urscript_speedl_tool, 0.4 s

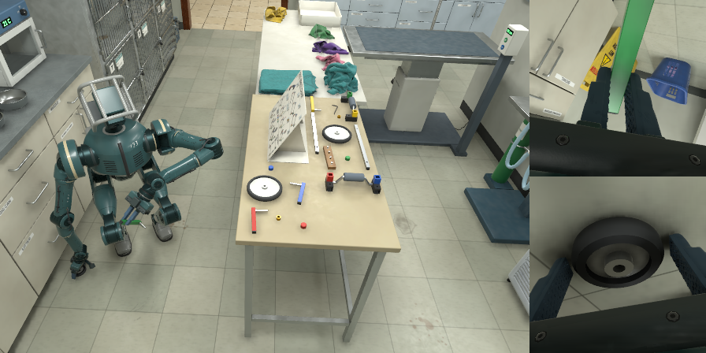R -1020 1864 1259, -34 94 5, -17 -1 -99, 93. L -549 1197 1059, -57 61 -55, 80 26 -54, 15. Base. Camera 1882, 2 66 75, 100 -4 0

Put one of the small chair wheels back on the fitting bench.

speedl(in_tool([0.001, -0.001, 0.000, 0.00, 0.00, 0.00]), a=5) # right
rq_move(96) # right
speedl(in_tool([0.000, 0.000, 0.000, 0.00, 0.00, 0.00]), a=5) # left
rq_move(255) # left
set_base([0.000, 0.000, 0.000])
